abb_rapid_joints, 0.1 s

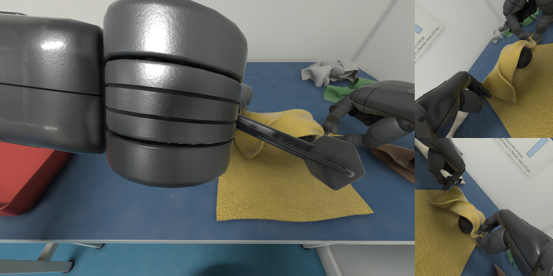R joints 140 75 -76 137 -103 75 -133, 515 -232 835, 31 0 -95, 91 31 29, 2, tips 19 36 124, 25 54 126, 6 52 124, -10 42 58, -22 41 52. L joints 146 20 -89 119 64 -80 76, 545 -43 823, 30 0 -95, -86 43 -27, 0, tips 16 -54 117, 25 -50 126, 5 -42 118, -10 -43 57, -22 -41 52. Torso joints 20. Base. Head 0 20. Camera 333 -1 1032, 66 0 -75, 0 -100 0
T_ROB_R: MoveAbsJ [140.2,74.8,-76.4,137.1,-103.1,74.8,-133.3], vmax, fine, tool0;
T_ROB_R: g_MoveTo 1.8;
T_ROB_R: Set_thumb [19.1,36.5,123.5];
T_ROB_R: Set_index [25.4,54.3,126.4];
T_ROB_R: Set_middle [6.0,52.2,123.9];
T_ROB_R: Set_ring [-10.3,41.9,57.6];
T_ROB_R: Set_little [-21.9,40.9,52.4];
T_ROB_L: MoveAbsJ [145.5,20.5,-88.7,118.9,63.8,-79.6,76.2], vmax, fine, tool0;
T_ROB_L: g_MoveTo 0.0;
T_ROB_L: Set_thumb [15.6,-53.8,116.6];
T_ROB_L: Set_index [24.9,-49.7,125.6];
T_ROB_L: Set_middle [4.8,-41.9,117.8];
T_ROB_L: Set_ring [-10.3,-42.7,56.7];
T_ROB_L: Set_little [-22.1,-41.1,52.0];
Set_torso [19.5];
Set_base [0.0,0.0,0.0];
Set_head [0.1,19.9];

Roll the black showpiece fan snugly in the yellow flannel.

T_ROB_R: MoveAbsJ [140.9,74.8,-76.6,136.7,-101.1,75.5,-134.4], vmax, fine, tool0;
T_ROB_R: g_MoveTo 45.0;
T_ROB_R: Set_thumb [15.1,13.5,124.5];
T_ROB_R: Set_index [24.4,76.3,126.4];
T_ROB_R: Set_middle [6.0,76.2,124.9];
T_ROB_R: Set_ring [-10.3,40.9,62.6];
T_ROB_R: Set_little [-20.9,38.9,58.4];
T_ROB_L: MoveAbsJ [145.4,21.1,-88.3,118.3,65.7,-79.2,74.2], vmax, fine, tool0;
T_ROB_L: g_MoveTo 44.2;
T_ROB_L: Set_thumb [12.6,-14.8,122.6];
T_ROB_L: Set_index [26.9,-76.7,128.6];
T_ROB_L: Set_middle [2.8,-72.9,126.8];
T_ROB_L: Set_ring [-10.3,-40.7,62.7];
T_ROB_L: Set_little [-21.1,-39.1,59.0];
Set_torso [21.2];
Set_base [0.2,0.0,0.0];
